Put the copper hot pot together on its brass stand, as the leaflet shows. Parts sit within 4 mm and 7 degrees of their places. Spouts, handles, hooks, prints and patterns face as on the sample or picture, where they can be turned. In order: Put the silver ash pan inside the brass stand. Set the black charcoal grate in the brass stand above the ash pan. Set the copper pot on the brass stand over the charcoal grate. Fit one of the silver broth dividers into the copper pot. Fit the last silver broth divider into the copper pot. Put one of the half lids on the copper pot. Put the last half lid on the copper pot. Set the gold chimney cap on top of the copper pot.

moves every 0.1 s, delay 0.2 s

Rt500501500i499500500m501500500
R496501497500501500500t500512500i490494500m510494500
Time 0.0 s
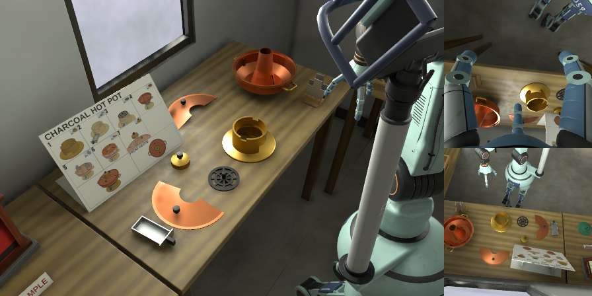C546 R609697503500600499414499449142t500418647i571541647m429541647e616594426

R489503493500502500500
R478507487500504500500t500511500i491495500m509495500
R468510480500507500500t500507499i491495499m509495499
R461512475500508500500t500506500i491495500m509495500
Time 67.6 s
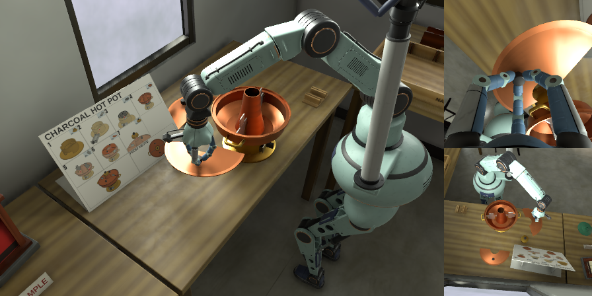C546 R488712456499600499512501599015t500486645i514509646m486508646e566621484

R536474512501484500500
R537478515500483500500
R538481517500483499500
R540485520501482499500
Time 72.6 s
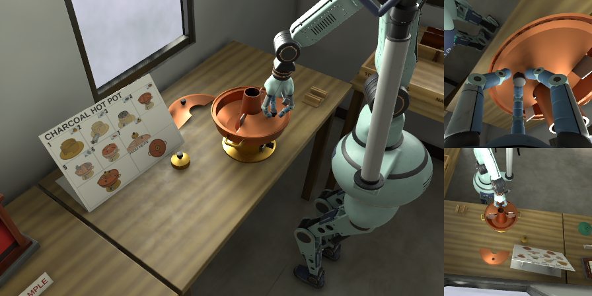C546 R548711506496600501409496541031t500476647i520512646m480512646e619594505

R490460508500506501500
R483456513500508500500
R478457517500510500500
R473464521500512501500
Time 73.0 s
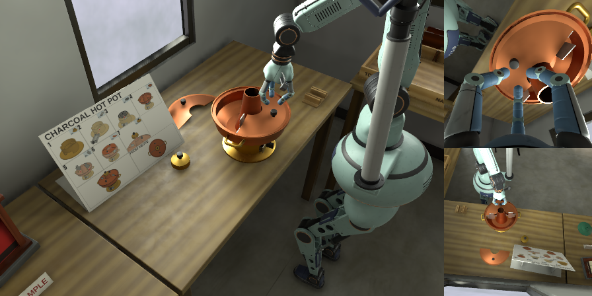C546 R543694510495600501412495547034t500475647i521512646m479513646e624593504

R468474525500513501500
R463485529500514501500
R459494531500514501500
R459503531500514502500
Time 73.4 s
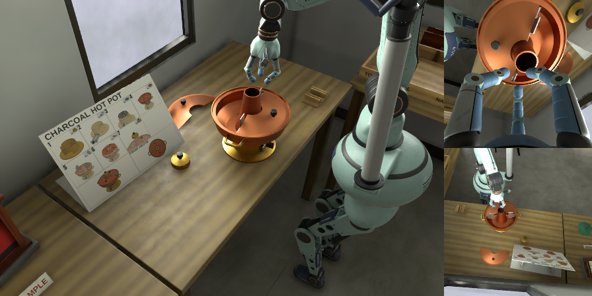C546 R530682520494600501423495563034t500475647i521512646m479513646e616594506

R460509531500514502500
R461516530500514502500
R463523528500514502500
R464530527500513502500
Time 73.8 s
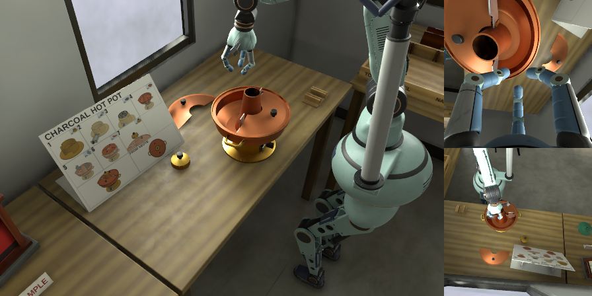C546 R513686534493600502438494578034t500475647i521512646m479513646e598600511

R466535526500513502500
R466538525500513502500
R467537525501512502500
R468537524500512503500
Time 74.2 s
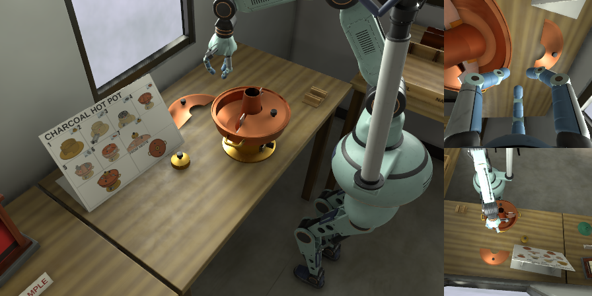C546 R497700545492600503455494589034t500475647i521512646m479513646e581610518

R468537524500512503500
R467538525500512502500
R466538525500512502500
R466538525500512502500
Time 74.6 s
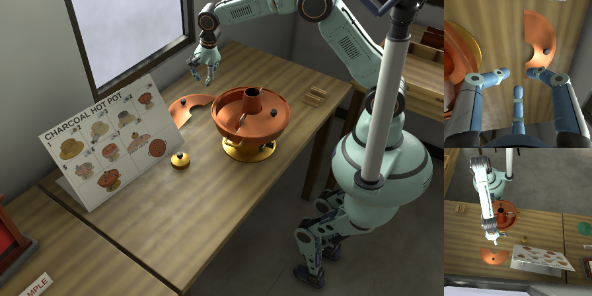C546 R484716556491599504472494596034t500475647i521512646m479513646e567625525

R468537524500512503500
R469537524499512503500
R471533522499511502500
R477526517500509502500
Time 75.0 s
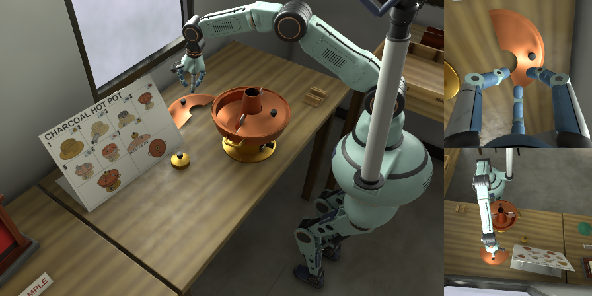C546 R470731567489599504490494599034t500475647i521512646m479513646e554646532

R484518511501506502500
R492508505
hold
hold
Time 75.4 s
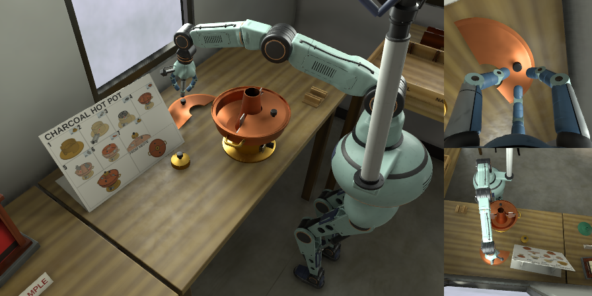C546 R463740572488599506499494600034t500475647i521512646m479513646e549663534

hold
R500508501499500500500
R500517501
R500522501
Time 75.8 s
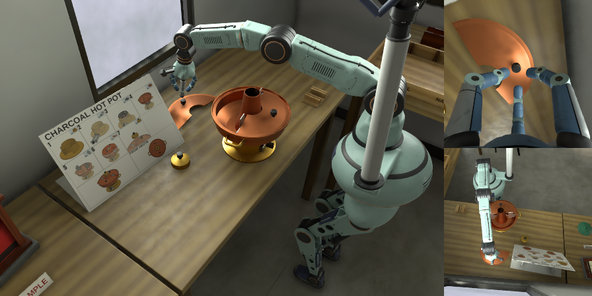C546 R463741572488599505499495600034t500475647i521512646m479513646e549664535

R500523500
R500521500
R500517500
R500510500
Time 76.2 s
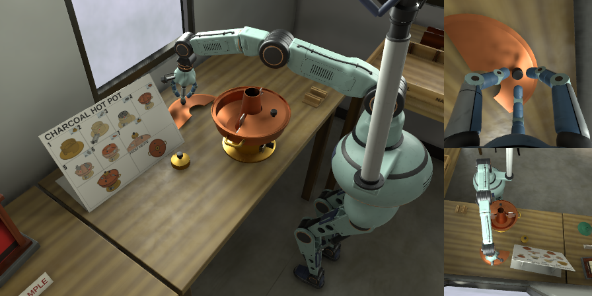C546 R463750573488599505499495600034t500475647i521512646m479513646e548669535

hold
hold
Rt500505500i496498500m504497500
hold
Rt500505500
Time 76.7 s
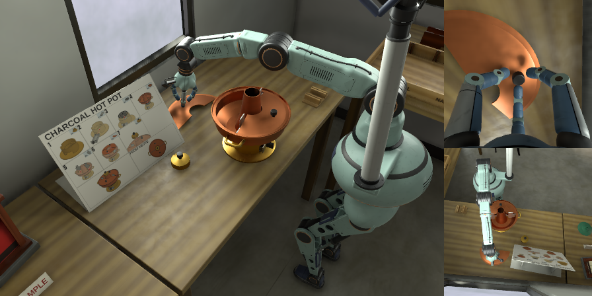C546 R463753573488599505499495600032t500476647i521512646m479512646e548670535

Rt500505500i496498500m504498500
Rt500505500i496498500m504498500
Rt500505500i496498500m504498500
Rt500501500i500499500m504497500
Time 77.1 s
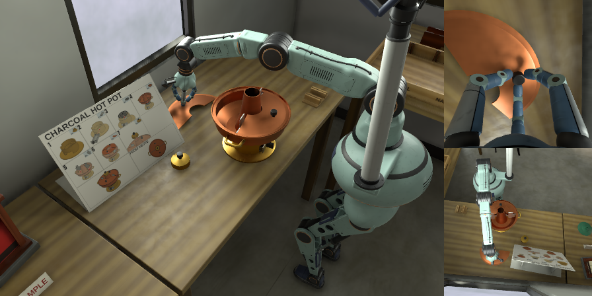C546 R463753573488599505499495600021t500482647i517510647m484509647e548670535

Rt500507497i492495496m509495496
Rt500519489i476486484m524486484
Rt500525485i470483478m529483477
R500499500
R500492500t500522486m527484479
R501482499t500523486m528484478
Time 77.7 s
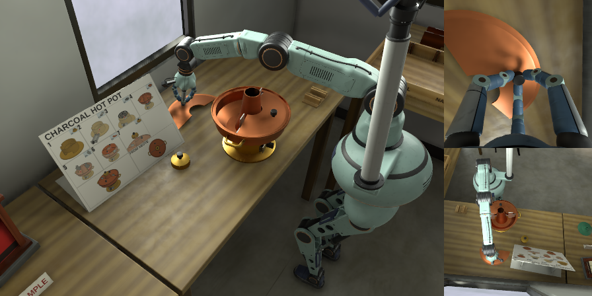C546 R463753573488599505499495600016t500485646i515509646m487508646e548670535

R507471493500499500500t500525485i470482477m530483476
R514462486500498500500t500527482i467480473m533482472
R520456480500497500500t500530479i464479468m536480467
R523457477500497499500i464478467m536480466
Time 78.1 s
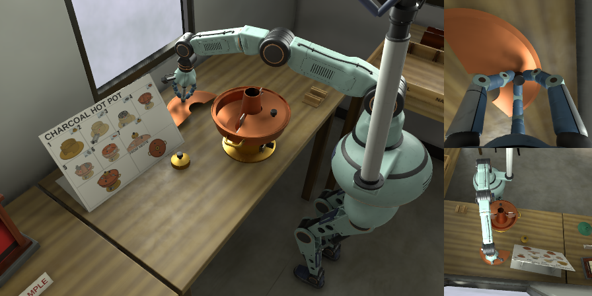C546 R464744571488599505498495600016t500485646i514509645m486508646e551656534

R523458477500497499500t500530479
R523457476499497499500
R523457477499497499500
R524457477500497499500
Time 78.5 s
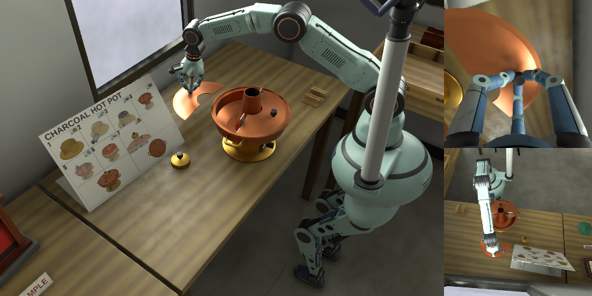C546 R474726561487599505494494600015t500485645i514509645m487508646e560633527

R523457477500497499500
R523458476499497500500
R525463475499497500500
R527470473500497499500
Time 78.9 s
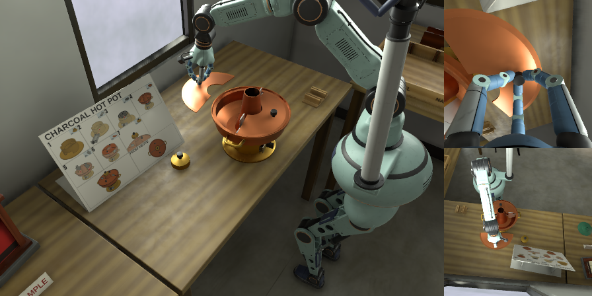C546 R484707551487599504489494599015t500485645i514509645m487508646e573617521

R530481469500496499500
R533492466500496499500
R532504466499497499500
R529512470499497499500
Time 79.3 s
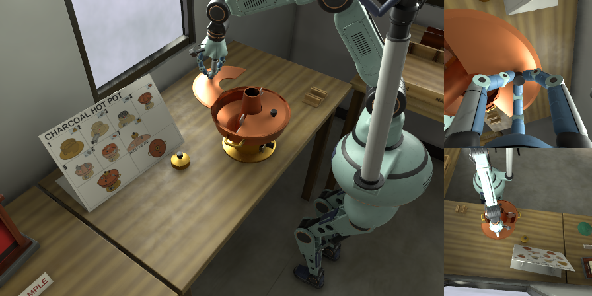C546 R496697538487599504484494599015t500485645i514509645m487508646e586606514

R521514479499497499500
R513511486
R506506494
R502502498
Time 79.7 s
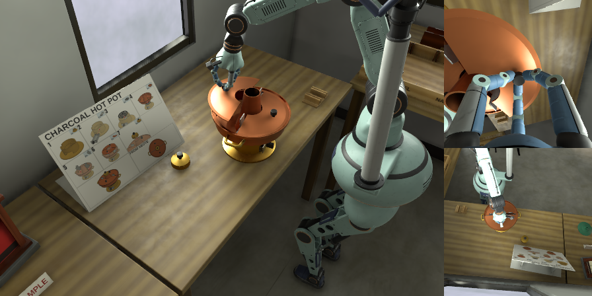C546 R507702527487599503480495598015t500485645i514509645m487508646e593602510

hold
hold
R502503499500499498500
R504508498499499496500
R505511497498499496500
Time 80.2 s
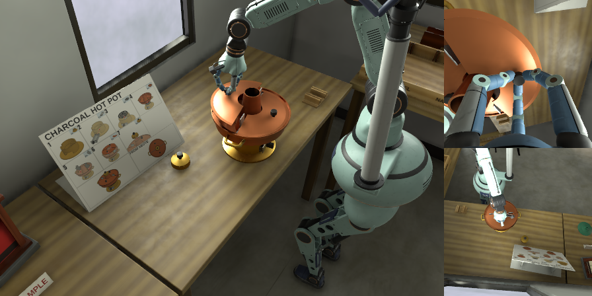C546 R508703526487599502480495598015t500485645i514509645m487508646e593602510

R504511498
R503510498500500499500
R502509499500500499500
R501509499
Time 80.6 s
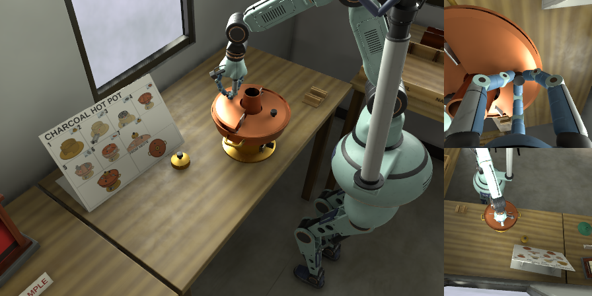C546 R510708525492600501478498598015t500485645i514509645m487508646e590603511

R501508500
hold
hold
R500500500t500524486i471483479m530484477
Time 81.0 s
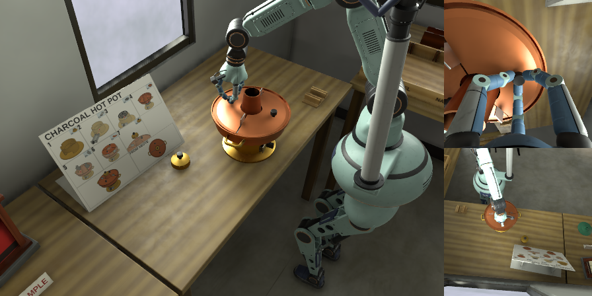C546 R510712524492600501478498598015t500485645i514509645m487508645e589604511

Rt500508496i489493495m511494494
Rt500499500i501500500m499500500
Rt500497500i502501500m498501500
Rt500497500i502502500m498502500
hold
Ri501501500
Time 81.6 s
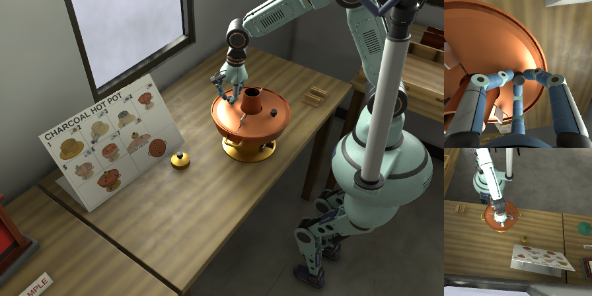C546 R510712524492600501478498598022t500481646i517511646m484510646e589604511

hold
Rt500499500m498501500
Rt500498500
Rt500497501i501500501
Rm498500501
hold
R500499500t500497500i502501500m497501500
R500493500i502501500
R499485499
R494476494500499500500m499501500
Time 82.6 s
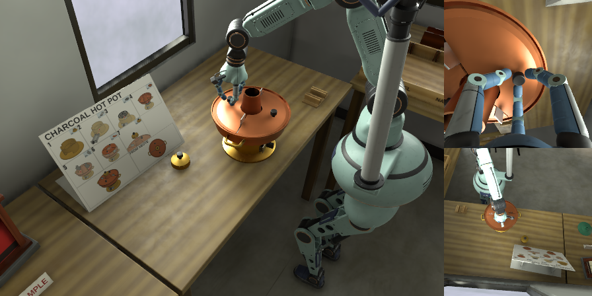C546 R510711524493600500478498598029t500477647i519511647m480511647e589604511

R486473489500497499500
R474480481500495499500
R465491475500493498500
R462503473501493498500
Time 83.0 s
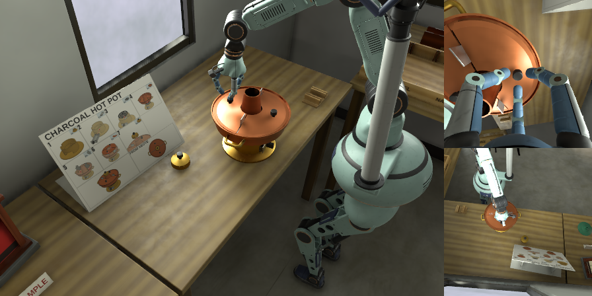C546 R506701521493600500475498597032t500476647i520512647m479512646e588604509

R463512473501493499500
R466523475500493499500
R470531478500494499500
R472536480500495499500
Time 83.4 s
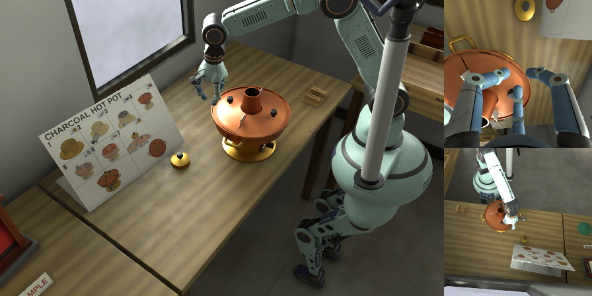C546 R490703509496600501465498594032t500476647i521512647m479512646e573613506

R472537480500494499500
R472537480500494499500
R472536480500494500500
R474534481499495500500
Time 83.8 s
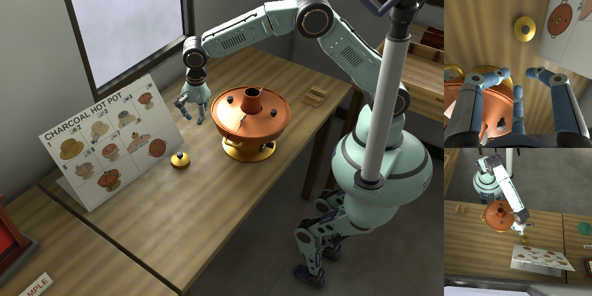C546 R478719501499600501457499590032t500476647i521512647m479512646e559628502

R477531483499496500500
R482524487500496500500
R488516492500497500500
R494508496
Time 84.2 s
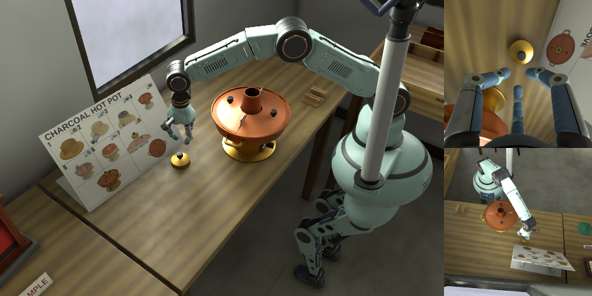C546 R467733493500600500451500587032t500476647i521512647m479512646e549643498

hold
hold
hold
R500507500
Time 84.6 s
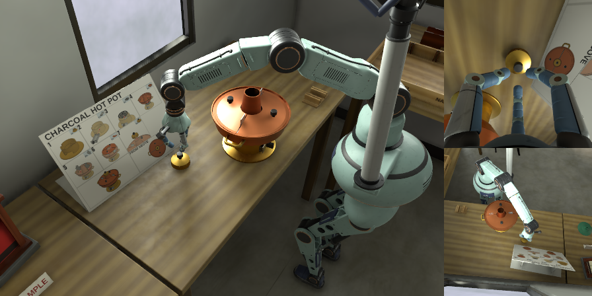C546 R465736491500600500449500586032t500476647i521512647m479512646e547646497

R500515500
R501521501
R501521501
R500519501
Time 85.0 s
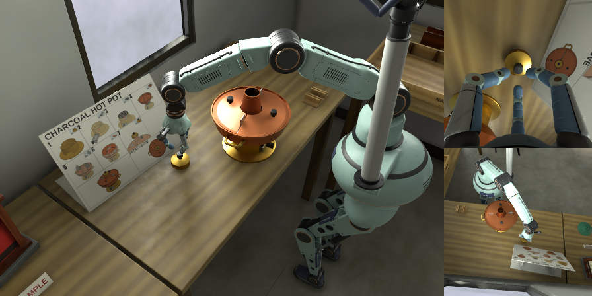C546 R465741491500600500449500586032t500476647i521512647m479512646e546648497

R500516500
R500509500
hold
R500500500
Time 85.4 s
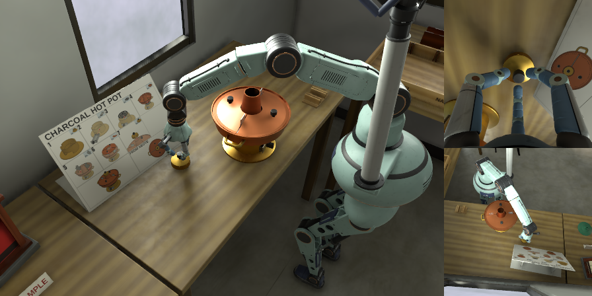C546 R465748492500600500449500586032t500476647i521512647m479512646e545651497

hold
Rt500505500i496497500m504498500
hold
Rt500505500i495497500
Rt500505500i495497500m504498500
